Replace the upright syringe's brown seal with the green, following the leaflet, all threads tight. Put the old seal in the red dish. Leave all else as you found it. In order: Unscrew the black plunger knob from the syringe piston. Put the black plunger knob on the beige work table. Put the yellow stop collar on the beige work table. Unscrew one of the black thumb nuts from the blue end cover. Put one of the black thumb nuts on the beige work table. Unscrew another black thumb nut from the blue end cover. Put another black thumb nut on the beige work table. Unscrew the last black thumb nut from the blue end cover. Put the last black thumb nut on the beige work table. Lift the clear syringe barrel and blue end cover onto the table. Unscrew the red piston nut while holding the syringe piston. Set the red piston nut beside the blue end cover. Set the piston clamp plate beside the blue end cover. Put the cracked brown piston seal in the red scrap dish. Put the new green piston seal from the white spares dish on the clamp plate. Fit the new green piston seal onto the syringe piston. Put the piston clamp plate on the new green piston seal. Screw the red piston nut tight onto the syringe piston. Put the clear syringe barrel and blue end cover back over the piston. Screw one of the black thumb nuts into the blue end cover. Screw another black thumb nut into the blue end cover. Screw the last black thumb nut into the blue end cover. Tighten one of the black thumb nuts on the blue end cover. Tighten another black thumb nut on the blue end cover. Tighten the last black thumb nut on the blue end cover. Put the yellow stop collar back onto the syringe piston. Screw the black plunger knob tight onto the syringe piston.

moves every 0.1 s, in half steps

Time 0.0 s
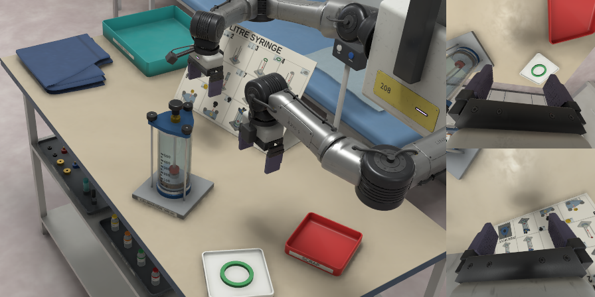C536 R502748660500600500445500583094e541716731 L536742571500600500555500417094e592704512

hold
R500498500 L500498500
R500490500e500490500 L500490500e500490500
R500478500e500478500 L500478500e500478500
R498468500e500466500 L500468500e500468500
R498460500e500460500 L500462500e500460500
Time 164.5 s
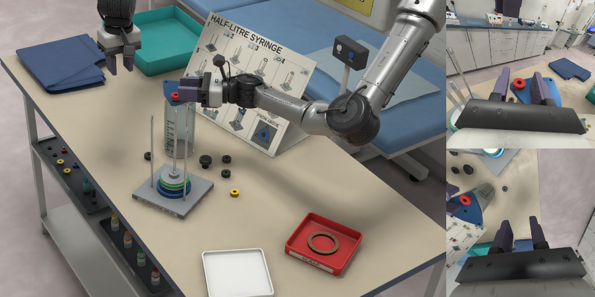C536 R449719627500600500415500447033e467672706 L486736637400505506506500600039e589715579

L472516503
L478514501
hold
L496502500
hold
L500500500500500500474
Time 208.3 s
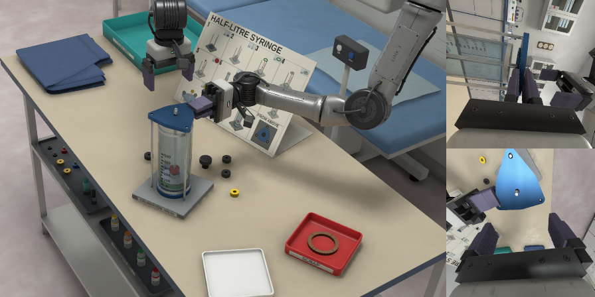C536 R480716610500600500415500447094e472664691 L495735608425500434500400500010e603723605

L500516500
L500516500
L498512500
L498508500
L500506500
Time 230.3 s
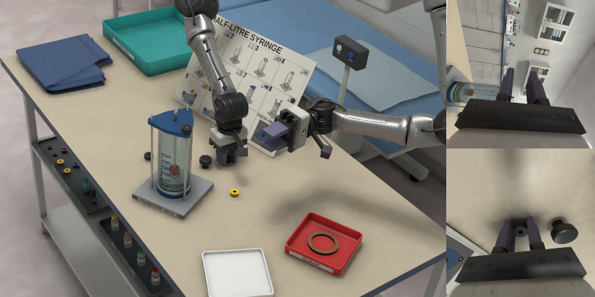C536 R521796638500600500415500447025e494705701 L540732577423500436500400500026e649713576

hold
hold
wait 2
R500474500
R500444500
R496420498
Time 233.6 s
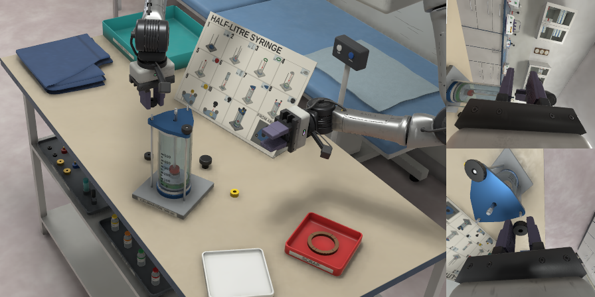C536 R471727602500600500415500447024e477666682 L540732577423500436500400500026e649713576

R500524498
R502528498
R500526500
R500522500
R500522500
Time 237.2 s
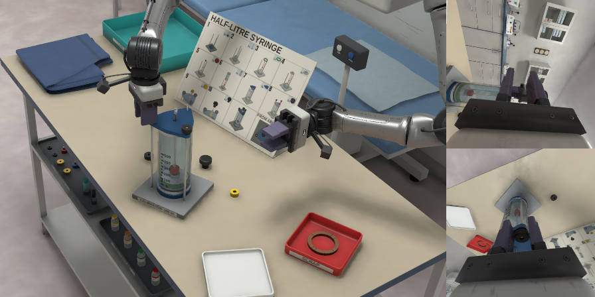C536 R467737599500600500455500589028e482676679 L540732577423500436500400500026e649713576

R532500503
R557500522e487508535
R545502524e485504535
R513500515
R472500497
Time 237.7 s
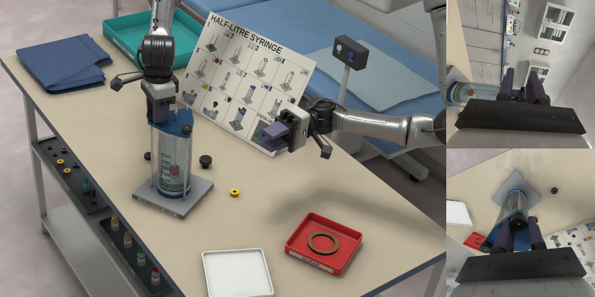C536 R474737603500600500455500589028e480677684 L540732577423500436500400500026e649714576

R447498480
R459500474
R489500482
R532502503
R557502522
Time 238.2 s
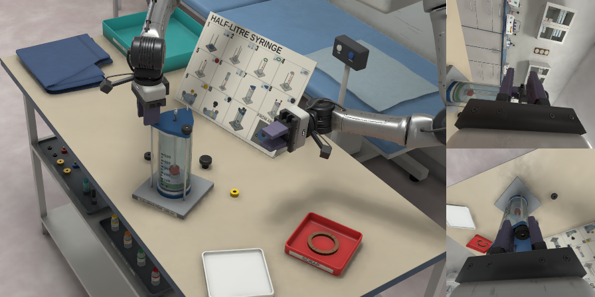C536 R471737601500600500455500589029e482676679 L539732577423500436500400500026e649713576

R547500526
R513500517
R470502495
R445502478
R459500474
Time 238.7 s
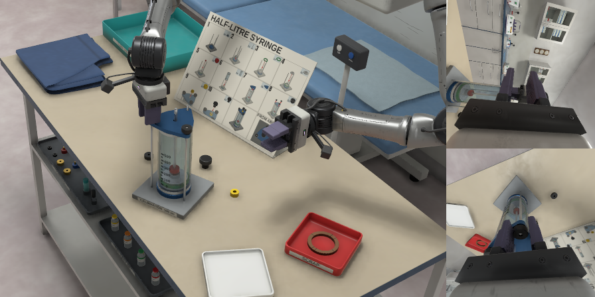C536 R468737600500600500455500589028e482677681 L540732577423500436500400500026e649713576

R491498482
R532500503
R555502522e487506533
R547502524
R513500517
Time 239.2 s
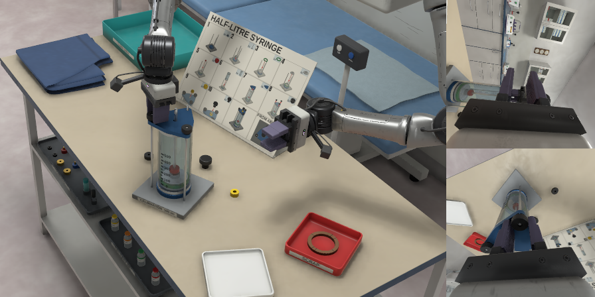C536 R475737603500600500455500589028e481677683 L540732577423500436500400500026e649713576

R470500497
R445500478
R457500474
R491498482
R532500505
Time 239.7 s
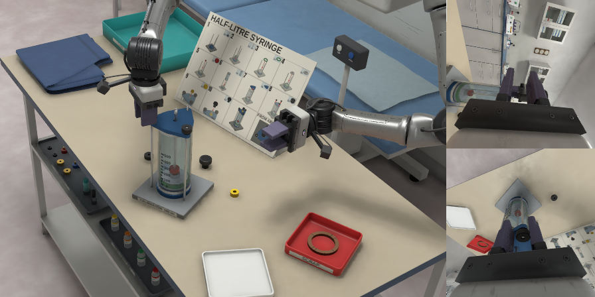C536 R468737599500600500455500589029e483676678 L540732577423500436500400500026e649713576

R555500522
R545502524
R515502517
R486500499
R473498485
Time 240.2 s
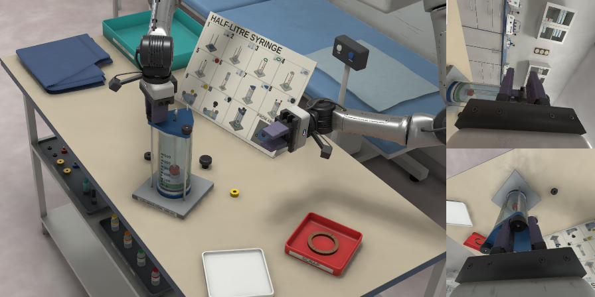C536 R473737603500600500455500589028e481678683 L540732577423500436500400500026e649713576

R479500485
hold
R500500500
hold
R500494500500500500516
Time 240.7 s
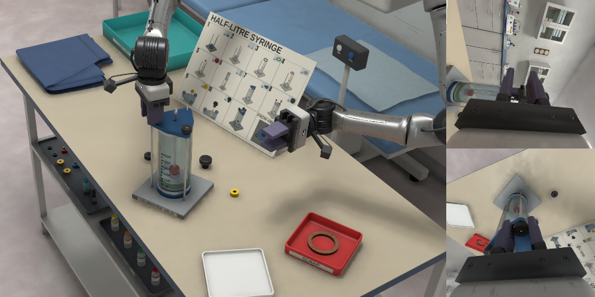C536 R471737601500600500455500589028e482677681 L540732577423500436500400500026e649713576

R500472500
R498448504500494500500e480470511
R493442526500464500500
R490452554500430500500
R491476576500406500500
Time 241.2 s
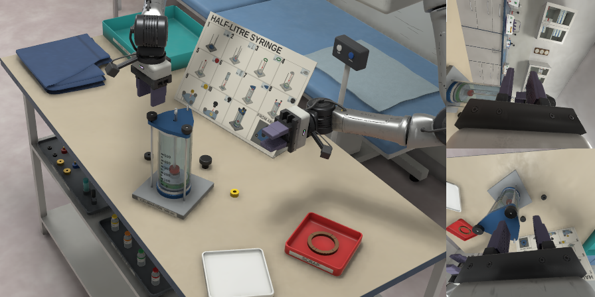C536 R470726609500600500428500570044e476671688 L540732577423500436500400500026e649713575

R489492583500394500500
R488506585502388500500
R487514583502390500500e479482577
R489530581502394498500
R489546573500404498500
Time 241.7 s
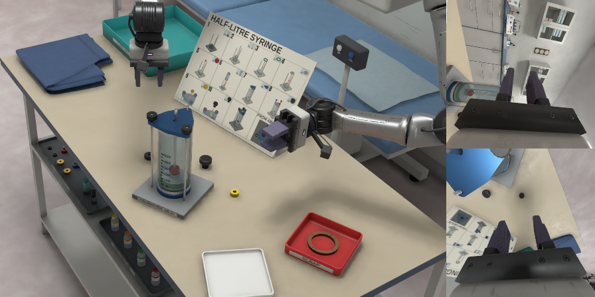C536 R467730630500600500402500479044e470668709 L540732577423500436500400500026e649713576

R492572558500424500500
R494592542500446500500
R497606522500468500500
R500612508e519546483
R502614500e523548471
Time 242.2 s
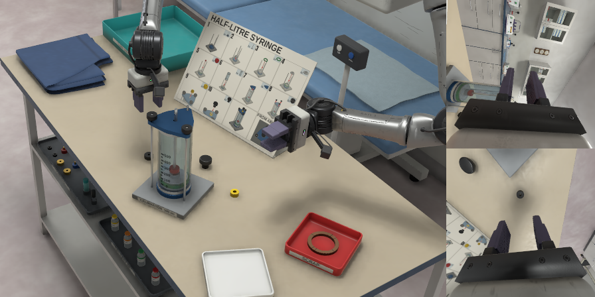C536 R465756638500600500415500447044e472677714 L540732577423500436500400500026e649713576

R500614500
R500608500
R500600500
R500584500
R500564500
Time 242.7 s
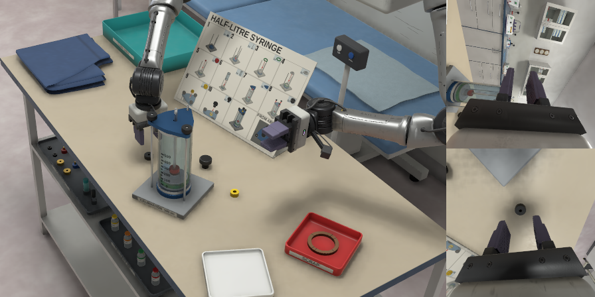C536 R466780638500600500415500447044e481690705 L540732577423500436500400500026e649713576

R500534500
R500512500
R498500498
hold
R500500500
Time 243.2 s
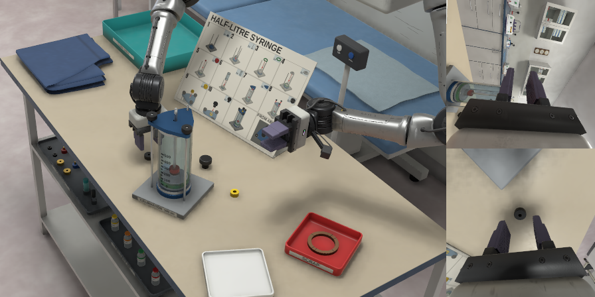C536 R466784638500600500415500447044e483692704 L540732577423500436500400500026e649713576

R500510500
R500522500
R502536498
R502544500
R502544500
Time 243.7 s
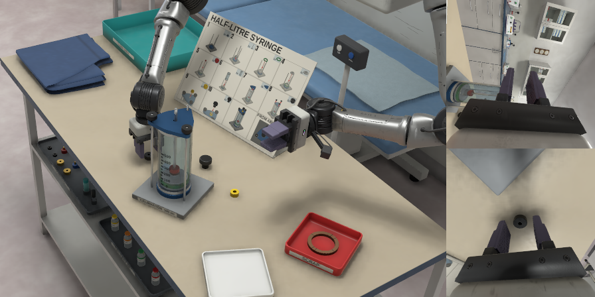C536 R466792637500600500415500448044e486696700 L540732577423500436500400500026e649713576

R500538500
R500522500
R500508500
hold
R498500500502500500468
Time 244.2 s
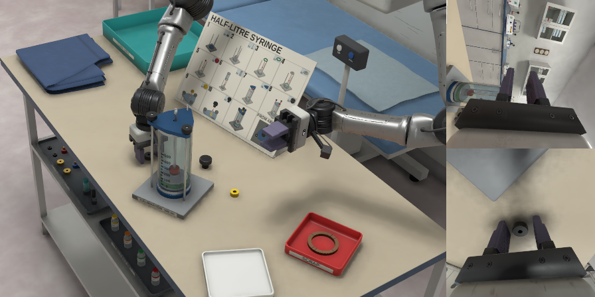C536 R466796637500600500415500448044e490699697 L540732577423500436500400500026e649713576

hold
hold
hold
hold
hold
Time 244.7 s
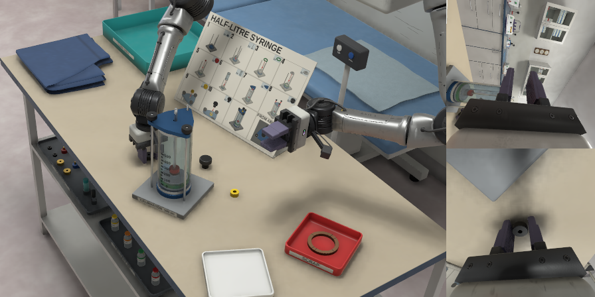C536 R466796637500600500415500448025e490699696 L540732577423500436500400500026e649713576

hold
hold
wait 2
R500472500
R500442500e461464534
R496416500e452448544
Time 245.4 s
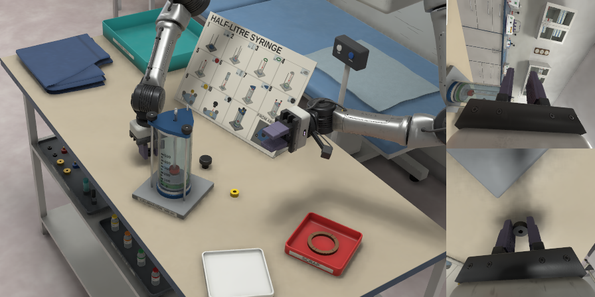C536 R466792637500600500415500448024e486696700 L540732577423500436500400500026e649713575

R498404500
R502392500
R502386502
R500382502
R500384500e467440531
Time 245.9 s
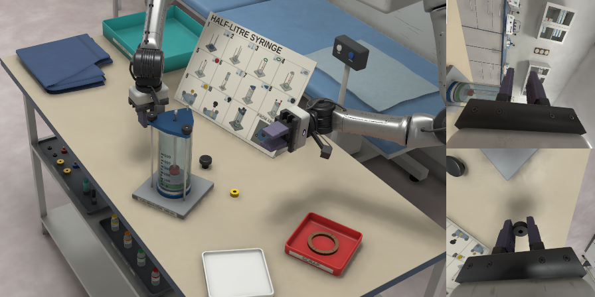C536 R466763638500600500415500448024e475682711 L540732577423500436500400500026e649713576

R502384498e471440525
R504384496500498500500e475444521
R517388485e480452509
R533398471e486458491
R556422450
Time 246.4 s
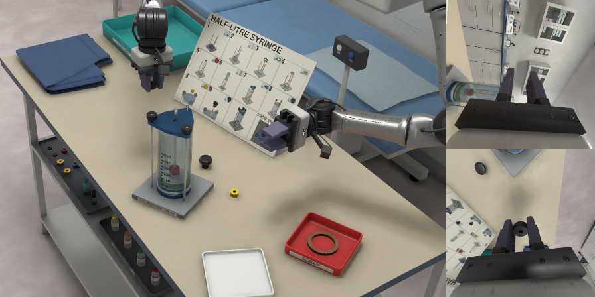C536 R469733635499600500415499447024e469668714 L540732577423500436500400500026e649714576

R573448437
R585476428
R585492426
R571500437
R552502456
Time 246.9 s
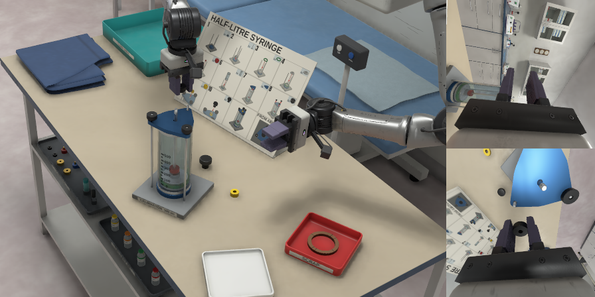C536 R489727617500600500415500447024e472669697 L540732577423500436500400500026e649713576

R527502477
hold
hold
hold
R500512500
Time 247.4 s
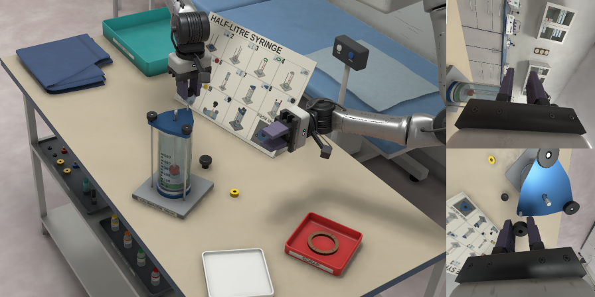C536 R493727615500600500415500447024e474670693 L540732577423500436500400500026e649713576

R500524500
R500530500
R498528500
R498526500e502504500
R500522502
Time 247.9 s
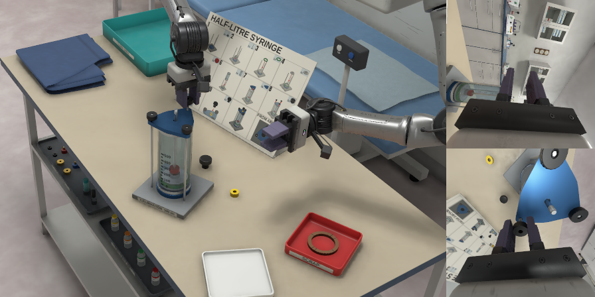C536 R492734615500600500415500447024e475673693 L540732577423500436500400500026e649713576

R500518500
R500516500
R500510500
R500504500
hold
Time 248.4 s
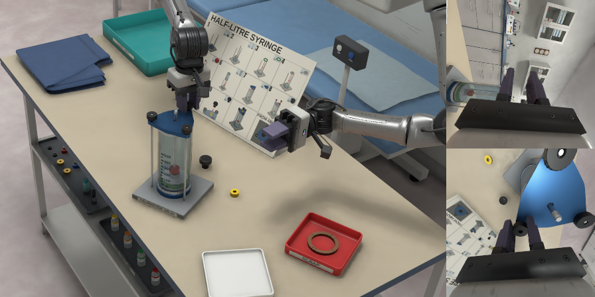C536 R492737614500600500415500447024e475674693 L540732577423500436500400500026e649713576

hold
R500502500498546500500
R500502500498592500500
R500502500500614500500
R500502500500616500500
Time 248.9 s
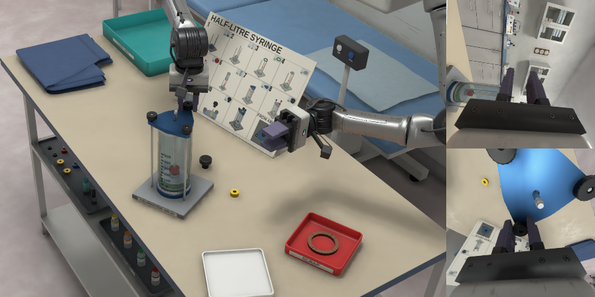C536 R493737614500600500400500506024e477678694 L540732577423500436500400500026e649713576

R500502500500616500500e510522506
R500502500500616500500
R500502500500616500500
R500502500500608500510
R500502500500570500504
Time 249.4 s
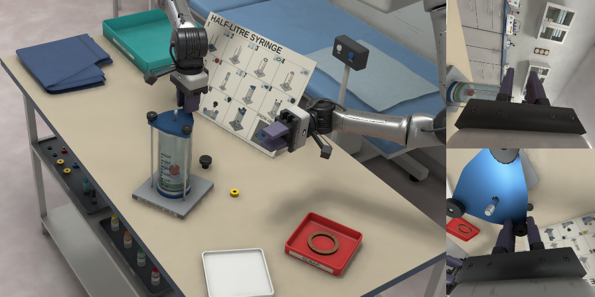C536 R493737614500600500450500587024e480684695 L540732577423500436500400500026e649713576

hold
hold
R500502500500500500500
hold
R498498500
R484498497e494490498
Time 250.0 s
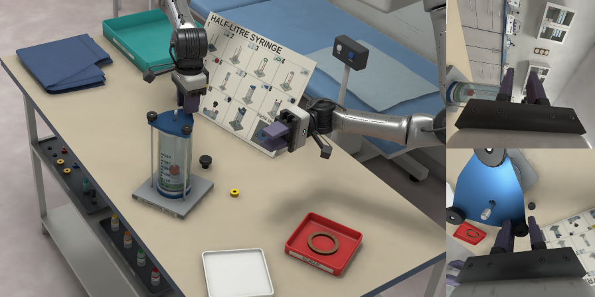C536 R493737614500600500455500589028e480685695 L540732577423500436500400500026e649713576

R470500491
R477500487
R499500488
R534500505
R555500524
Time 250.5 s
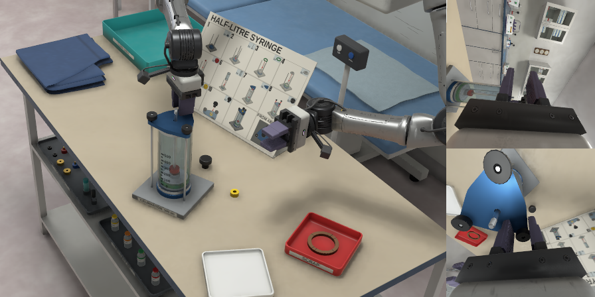C536 R491737613500600500455500589029e480684694 L539732577423500436500400500026e649713576

R545500526
R511500518
R468500495
R445500478
R455500474
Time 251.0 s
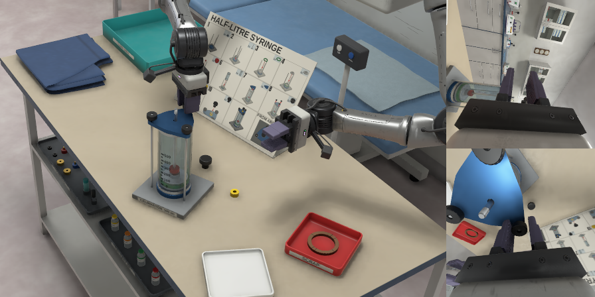C536 R491737614501600500454500589029e480685695 L540732577423500436500400500026e649713576

R489500482
R532500505
R555500524e499506516
R543502526
R509500516
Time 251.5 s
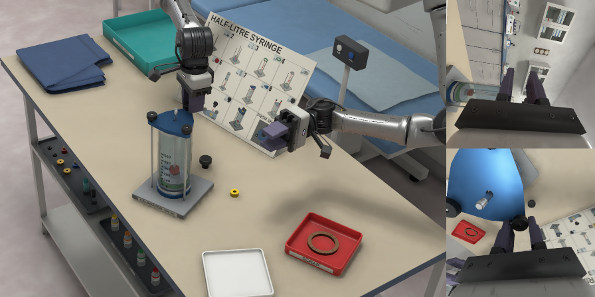C536 R496737616500600500454500589028e480685696 L540732577423500436500400500026e649713576

R468500495
R445500478
R455500474
R489498482 L498500500
R532500505
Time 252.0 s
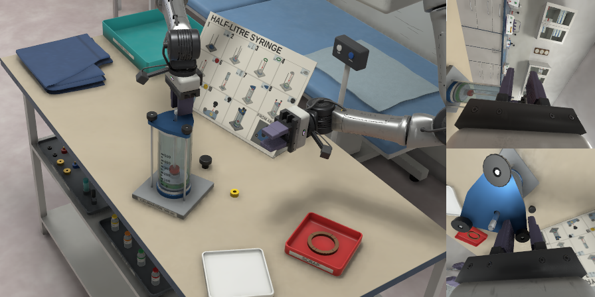C536 R489737612500600500455500589028e480684693 L540732577423500436500400500026e649713576

R555500524
R543500526
R509500516
R468500495
R445500478
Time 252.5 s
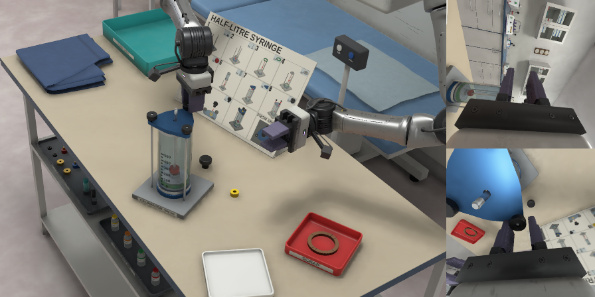C536 R494737616501600500454500589029e480685696 L540732577423500436500400500026e649713576

R457500474
R489500482
R530500505e500500500
R555502524
R543502526
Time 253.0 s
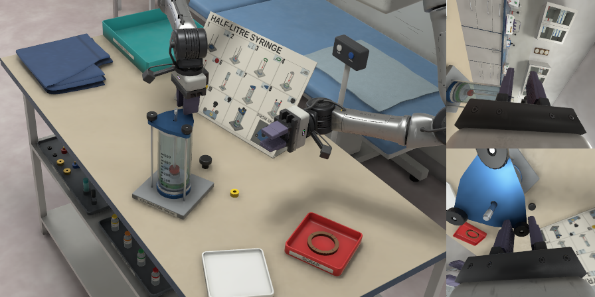C536 R492737614500600500455500589029e480685695 L539732577423500436500400500026e649713576

R511502518
R468500495
R445498476
R455498474
R489498482
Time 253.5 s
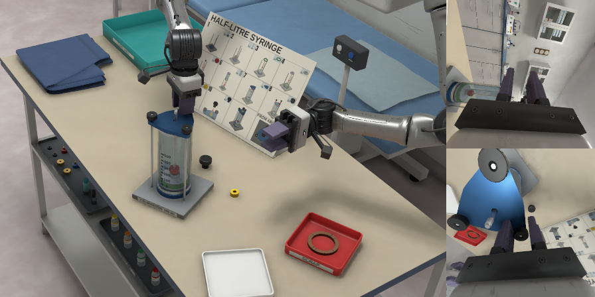C536 R489737613500600500455500589028e480684694 L540732577423500436500400500026e649713576

R532500505
R555502524
R543502526
R511502518
R468500495
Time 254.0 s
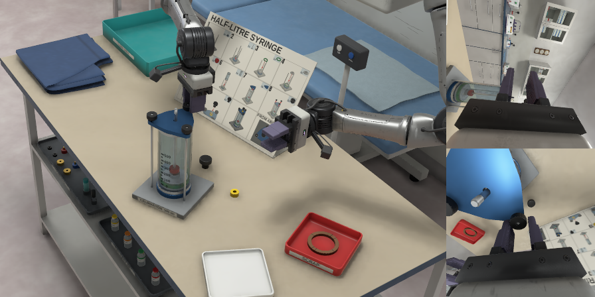C536 R496737617500600500455500589029e480686697 L540732577423500436500400500026e649713576

R445500478e495484484
R457498474e497484478
R485498483
R516500499
R527500515
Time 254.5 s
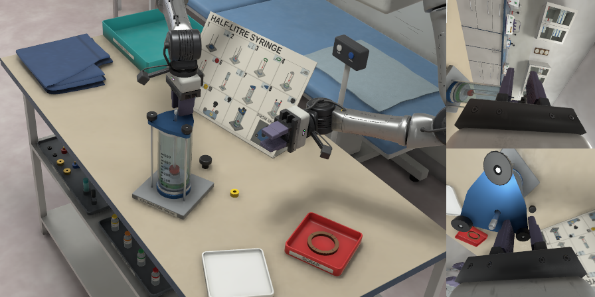C536 R490737613500600500455500589029e480684694 L540732577423500436500400500026e649713576

R521500515
hold
R500500500
hold
R502496500500500500508
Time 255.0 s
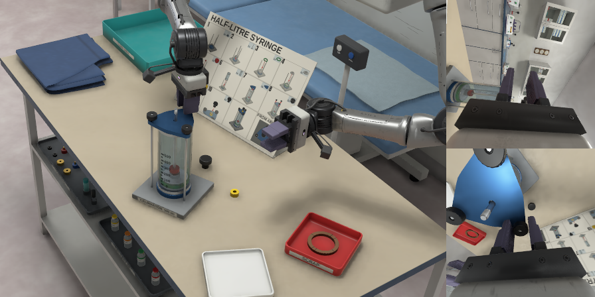C536 R493737615500600500455500589028e480685695 L540732577423500436500400500026e649713576

R500476500
R500452496500496500500
R499444484500472500500
R501450468500442500500
R500470456500416500500
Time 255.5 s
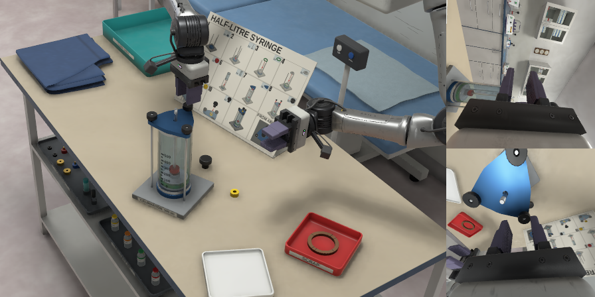C536 R493727611500600500437500578036e478679692 L540732577423500436500400500026e649713576

R500490448500402500500e504466448
R502502446500396500500
R502502444500396500500
R502500444500396500500
R500500446498398500500
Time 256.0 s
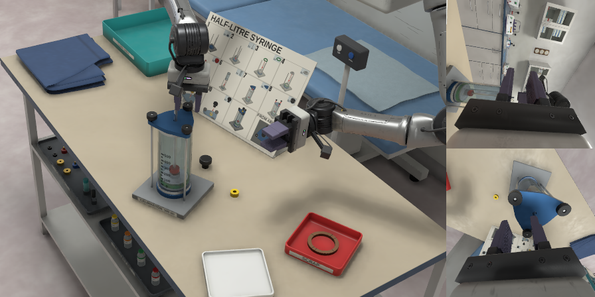C536 R493726599500600500400500507036e481672678 L540732577423500436500400500026e649713576

R500500452498408500500
R500502462500426500500
R501500478500458502500
hold
R500500500500498500500
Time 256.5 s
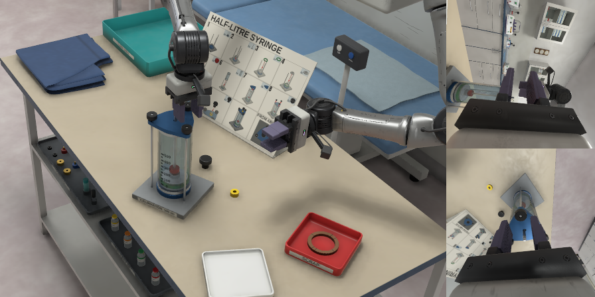C536 R493726589500600500415500447036e485670670 L540732577423500436500400500026e649713576

hold
R500500500
R500502500498500500492
R498512502
R500522502500500500500e502504498
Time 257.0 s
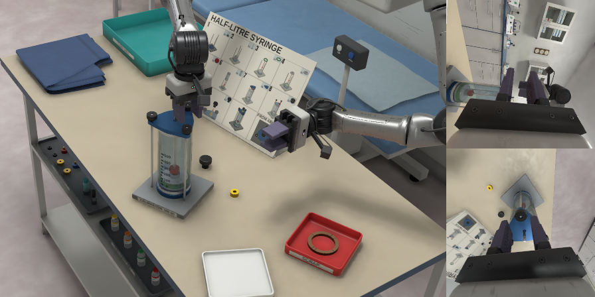C536 R493727589500600499415500447036e485670670 L540732577423500436500400500026e649713576

R500534502
R500540498
R500542500
R502534498
R505520484
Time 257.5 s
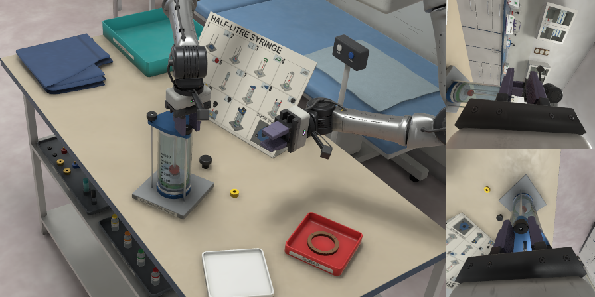C536 R493736589500600500415500447028e487674669 L540732577423500436500400500026e649713576

R509506472
R515500479
R510498502
R491500532
R472502553
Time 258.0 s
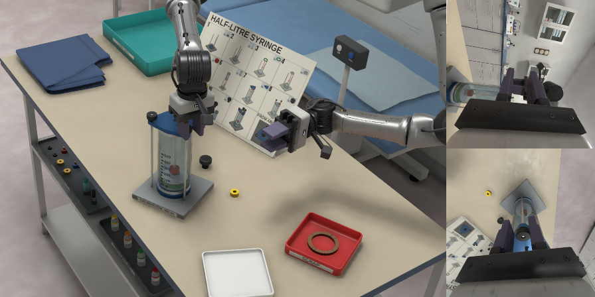C536 R495737588500600499415500447029e488675668 L540732576423500436500400500026e649713576

R472502541
R481502513
R501500486
R517498475
R517498479500500500484
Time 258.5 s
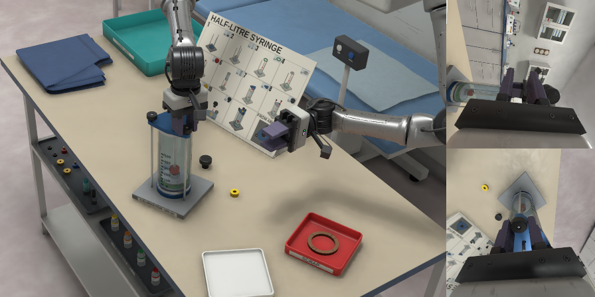C536 R492737590500600500415500447028e487675671 L540732577423500436500400500026e649713576

R508500492
hold
hold
hold
hold
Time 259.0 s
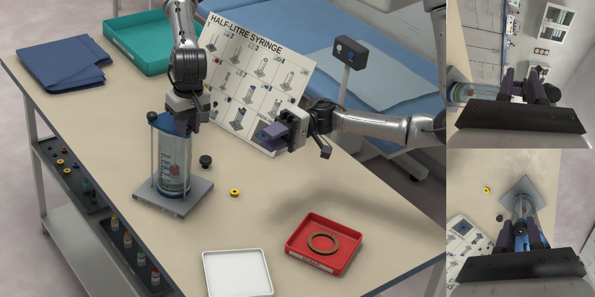C536 R493737589500600500415500447024e488675669 L540732577423500436500400500026e649713576

R500500500500524500500e498496500
R500500500500568500500
R500500500500602500500
R500500500500614500500
R500500500500614500500
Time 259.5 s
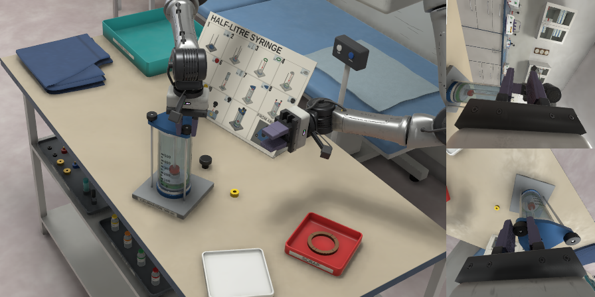C536 R493737589500600500401500516024e488677670 L540732577423500436500400500026e649713575

R500500500500616500500e506514504
R500500500500616500500
R500500500500616500500
R500500500500616500500
R500500500500616500500e510516504
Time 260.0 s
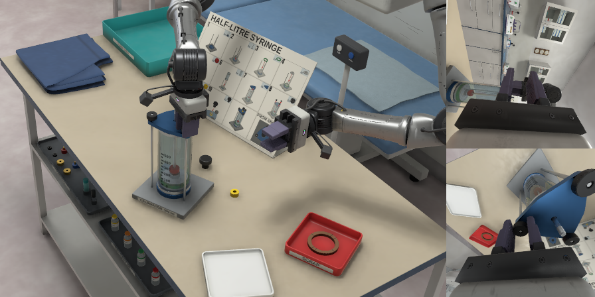C536 R493737589500600500453500588025e491682671 L540732577423500436500400500026e649713575

R500500500500592500500
R500500500500548500500
hold
hold
R500500500498502500511
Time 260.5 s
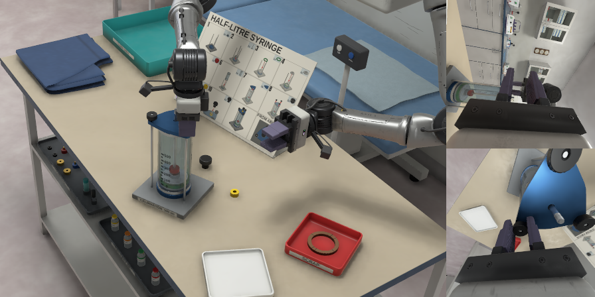C536 R493737589500600500493500600025e492684671 L540732577423500436500400500026e649713576

hold
hold
R500500500500500500500
hold
hold
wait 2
